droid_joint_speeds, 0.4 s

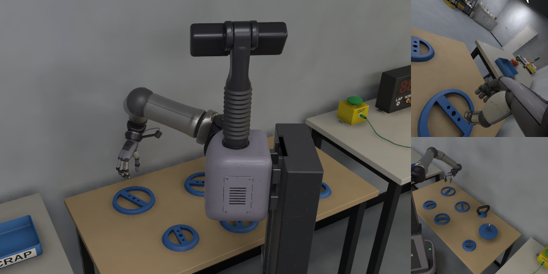R joints 104 20 -50 79 -101 85 34, 396 -404 914, -11 7 -99, 52 85 0, 38, tips 13 14 104, 18 64 105, 4 65 105, -10 65 102. Torso joints 845. Base. Camera 119 1008 1899, 1 -86 -51, -100 -1 1

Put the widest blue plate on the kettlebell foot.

[-0.39, 0.13, 0.28, -0.25, 0.24, -0.23, 0.01, 0.53, 0.000, 0.000, 0.000, 0.000, 0.000, 0.000, 0.000, 0.000, 0.000, 0.000, 0.003, 0.000, 0.000, 0.000, 0.000, 0.000]
